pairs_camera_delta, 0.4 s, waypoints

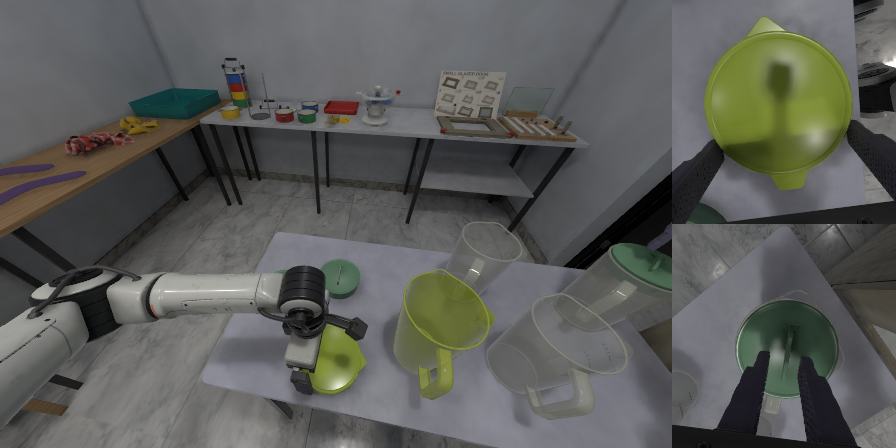R 649 50 433, 0 73 68, 57 56 -60, 30. L -47 286 499, 0 73 68, -17 67 -72, 126. Base. Head 0 43. Camera 1348, 0 -73 -68

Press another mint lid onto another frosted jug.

R: position x=-143 y=-14 z=-5 rotation rx=-0.3 ry=+4.5 rz=+4.5 | L: position x=-12 y=-65 z=-80 rotation rx=-0.1 ry=+15.0 rz=+13.9 grip=-10 | base forward=+0 left=+0 turn_left=+0.0
